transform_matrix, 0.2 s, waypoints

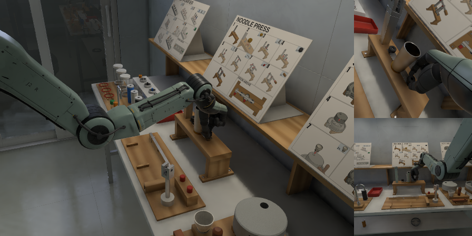R 751 177 145, 0 0 -100, 85 53 1, 7, tips 12 37 149, 27 74 150, 8 53 84, -14 50 75. Camera 280 -692 746, 32 81 -49, 94 -35 2
matrix: -0.528 0.849 0.005 0.751 0.849 0.528 0.003 0.177 0.000 0.006 -1.000 0.145; gripper: 0.007; thumb: 0.012 0.037 0.149; index: 0.027 0.074 0.150; middle: 0.008 0.053 0.084; ring: -0.014 0.050 0.075

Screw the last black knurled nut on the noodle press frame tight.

matrix: -0.527 0.850 0.004 0.751 0.850 0.527 0.002 0.177 0.000 0.005 -1.000 0.145; gripper: 0.000; thumb: 0.023 0.048 0.146; index: 0.022 0.064 0.147; ring: -0.014 0.050 0.074
